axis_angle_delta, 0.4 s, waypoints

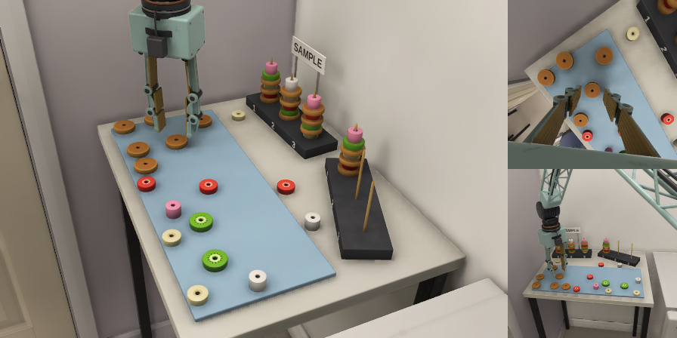R 660 -639 66, 0 0 -100, -67 -74 0, 59. Camera -300 -356 659, 73 -36 -58, -42 -91 2

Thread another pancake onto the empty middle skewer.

position: 0.0 0.0 -2.1; rotation: 0.56 -0.77 0.29 0.2
